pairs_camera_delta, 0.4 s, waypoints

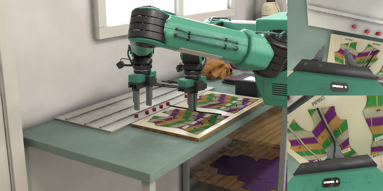R 189 48 1711, 3 97 25, 79 -18 59, 4. L -2 33 1624, 2 97 25, 61 -21 77, 62. Base. Camera 532, -2 -97 -25

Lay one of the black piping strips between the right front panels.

R: position x=+1 y=+0 z=+1 rotation rx=-0.1 ry=+0.0 rz=+0.0 grip=-4 | L: position x=+1 y=+0 z=+1 rotation rx=+0.0 ry=+0.0 rz=+0.0 | base forward=+0 left=+0 turn_left=+0.0
